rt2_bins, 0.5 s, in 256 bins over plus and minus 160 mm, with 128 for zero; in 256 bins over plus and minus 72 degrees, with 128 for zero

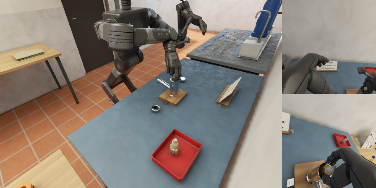R 454 -128 141, -1 1 -100, 74 -68 -1, 26, tips 16 27 124, 23 68 125, 6 68 125, -10 42 56, -22 42 51. L 422 126 322, 21 -71 -67, -98 -18 -11, 96, tips 15 12 123, 21 -106 124, 4 -106 125, -13 -107 122, -28 -104 102. Base. Camera 762 -755 546, -54 59 -60, 77 64 -7

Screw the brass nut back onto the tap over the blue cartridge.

0 127 129 127 128 127 35 224 128 128 128 128 128 128 128 128 128 128 128 128 128 128 128 128 128 128 128 128 128 0 128 128 128 128 128 128 128 128 128 128 128 128 128 128 128 128 128 128
